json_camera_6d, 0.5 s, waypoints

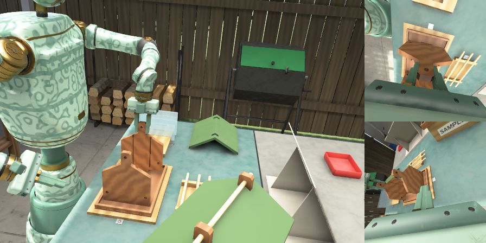R -347 177 862, 76 40 52, -9 85 -53, 0. L -156 31 1178, -9 95 30, 99 12 -10, 32. Base. Camera 1608, 6 -90 -43
{"right": {"position": [-0.347, 0.177, 0.862], "rotation": [0.649, -0.353, -0.673, -0.087, 0.845, -0.527], "gripper": 0.000}, "left": {"position": [-0.156, 0.031, 1.178], "rotation": [0.132, -0.287, 0.949, 0.987, 0.122, -0.100], "gripper": 0.032}, "base": [0.000, 0.000, 0.000]}

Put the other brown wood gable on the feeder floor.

{"right": {"position": [-0.347, 0.177, 0.862], "rotation": [0.649, -0.354, -0.674, -0.087, 0.845, -0.527], "gripper": 0.000}, "left": {"position": [-0.157, 0.043, 1.183], "rotation": [0.133, -0.288, 0.948, 0.988, 0.115, -0.104], "gripper": 0.022}, "base": [0.000, 0.000, 0.000]}
